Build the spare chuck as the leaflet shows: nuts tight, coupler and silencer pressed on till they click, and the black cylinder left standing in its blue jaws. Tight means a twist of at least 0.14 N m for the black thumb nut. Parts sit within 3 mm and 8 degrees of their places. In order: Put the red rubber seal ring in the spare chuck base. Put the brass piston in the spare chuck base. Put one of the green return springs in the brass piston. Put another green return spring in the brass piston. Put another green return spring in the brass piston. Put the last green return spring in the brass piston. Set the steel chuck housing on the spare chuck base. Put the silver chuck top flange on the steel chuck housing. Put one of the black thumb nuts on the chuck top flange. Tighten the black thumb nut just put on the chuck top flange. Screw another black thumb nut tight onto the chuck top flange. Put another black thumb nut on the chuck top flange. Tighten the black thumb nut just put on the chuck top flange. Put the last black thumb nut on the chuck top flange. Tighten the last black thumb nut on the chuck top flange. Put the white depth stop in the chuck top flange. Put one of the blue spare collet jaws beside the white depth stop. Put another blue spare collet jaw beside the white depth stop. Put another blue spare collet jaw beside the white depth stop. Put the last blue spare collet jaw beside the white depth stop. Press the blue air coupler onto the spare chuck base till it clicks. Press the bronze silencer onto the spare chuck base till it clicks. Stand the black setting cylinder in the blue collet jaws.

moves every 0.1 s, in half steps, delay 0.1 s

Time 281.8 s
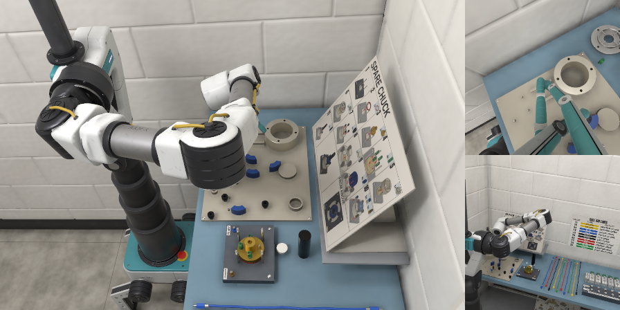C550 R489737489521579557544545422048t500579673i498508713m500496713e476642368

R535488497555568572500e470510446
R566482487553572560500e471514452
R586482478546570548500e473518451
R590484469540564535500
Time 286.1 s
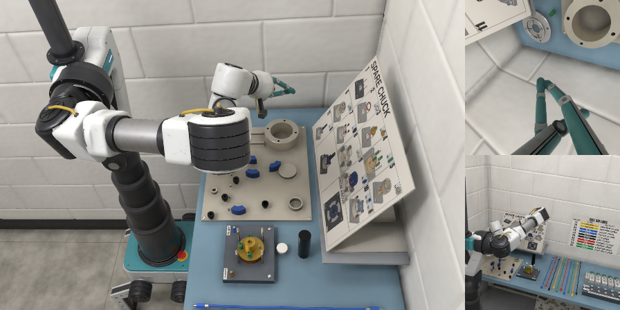C550 R518726494555567551424515563048t500579673i498508713m500496713e478640374

R467542473487522523500e504494520
R474530478489516517500e502494512
R482518487492510511500e501496506
hold
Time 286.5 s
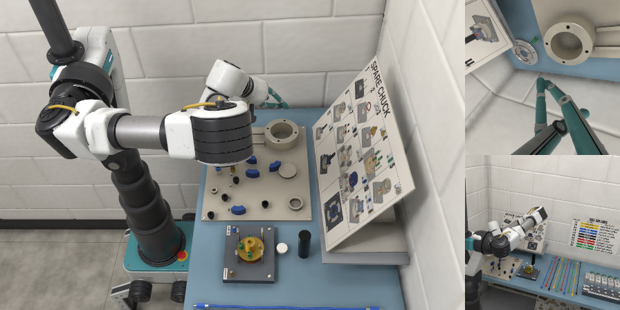C550 R513733489551577539431510572048t500579673i498508713m500496713e479640378

hold
R498498501498502501500
hold
hold
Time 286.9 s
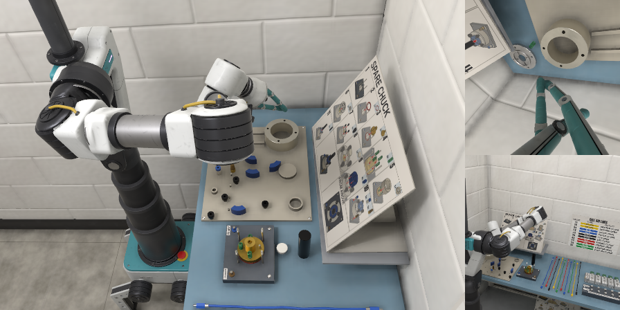C550 R512734488550578537432510573048t500579673i498508713m500496713e480639379

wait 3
R500500500
hold
hold
R499498503
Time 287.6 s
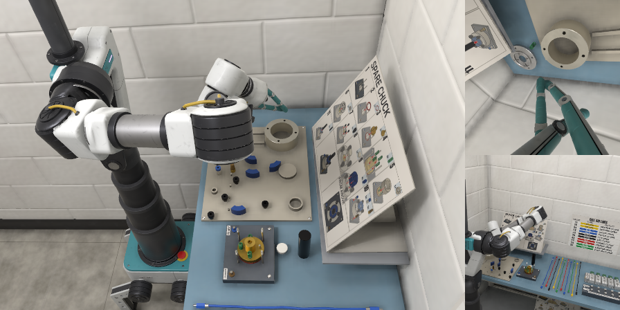C550 R513735488550578537432510573048t500579673i498508713m500496713e480639379

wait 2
Rt500494505i502499500m497504500
Rt500460527i522509502m477516502
Rt500414539i544519500m451531500
Rt500379527i567532491m430542490
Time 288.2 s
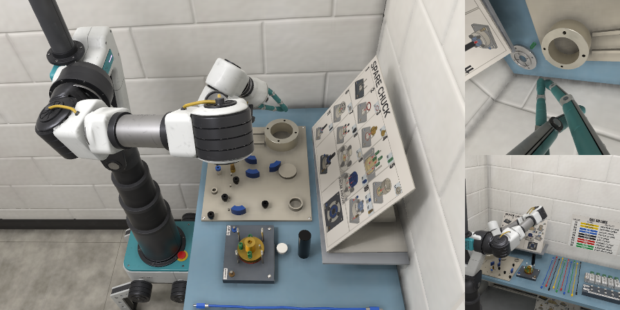C550 R513734488550578537432510573042t500564685i504510713m494501713e480639379

Rt500375498i560529487m441535485
Ri540520487
Rt500463488
hold
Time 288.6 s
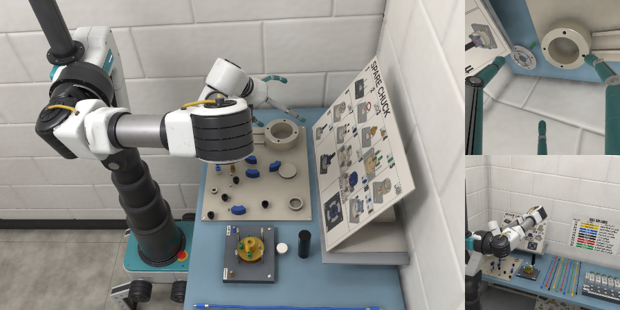C550 R513734488550578537432510573167t500413704i578545702m419546701e480639379

hold
R496490500t500505500i496498500m504498500
R493482499t500511500i491495500m509495500
R492466498t500512500i490494500m510495500
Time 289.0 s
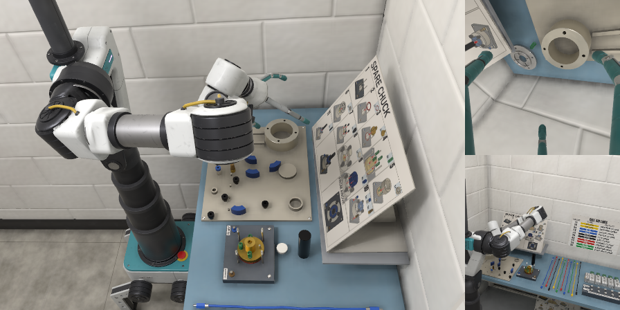C550 R513734488550578537432510573175t500405700i582547700m418547700e479639379

R492456498t500511500i490494500m510495500
R494440497498498501500t500512500i490494500m510495500
R495430498495498503500t500511500i490495500m509494500
R498416501493496504500t500511500i490495500m509494500
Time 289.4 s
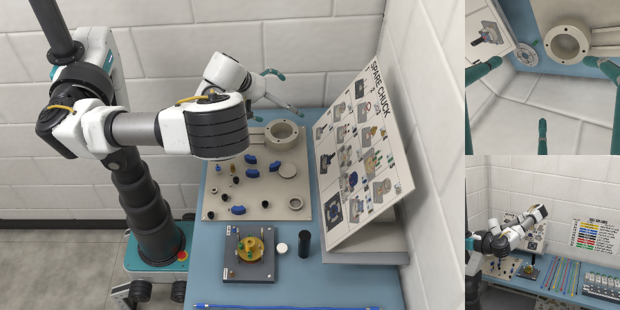C550 R512728487550578537432510573143t500422700i568539700m432540700e477634377

R502410504491496505500t500512500i490494500m509494500e454400507
R506406503489494506500t500511500i490494500m510495500
R507404505489494508500t500511500i490494500m510495500
R509404504489494508500t500512500i490494500m510495500
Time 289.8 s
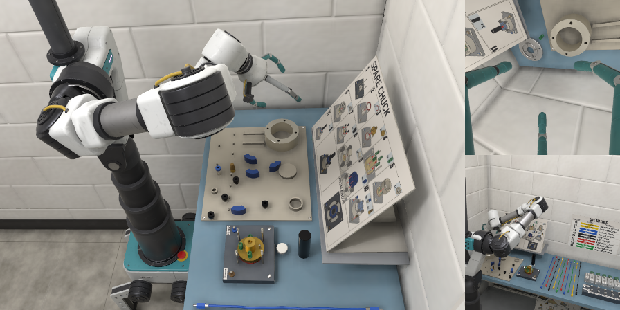C550 R512714486547581535430511570113t500438700i554531700m444532700e470618378

R512404505487494509500t500512500i490494500m510494500
R519408506487494509500t500512500i490494500m510494500
R528414505487492509500t500512500i490494500m510494500
R538428507489492508500t500512500i490494500m510494500
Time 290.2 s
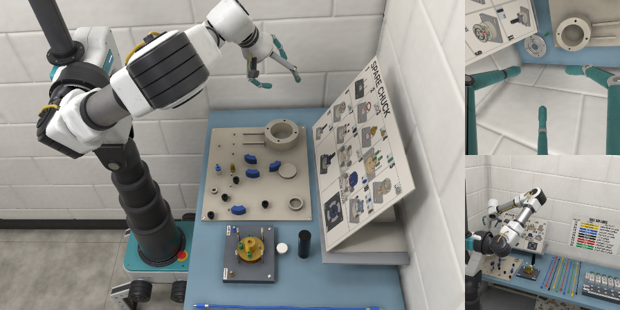C550 R514698486542585531427512567082t500454700i541524700m458525700e462604381

R549444505489492508500t500512500i489494500m510494500e503492523
R560464506489494508500t500511500i489494500m511494500
R567478507489494508500t500506500i495497500m510494500
R567490507489494508500t500503500i496497500m505497500
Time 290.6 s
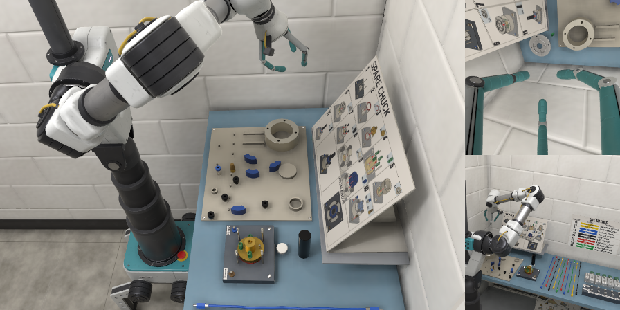C550 R522688487536589527423512563051t500471700i528516700m471517700e461602385

R563494507490494507500t500503499i496498499m503498499
R551496506492494507500t500501500i498499500m501499500
R539498508493496504500t500499500e521516530
R521504509495496503500e513510525
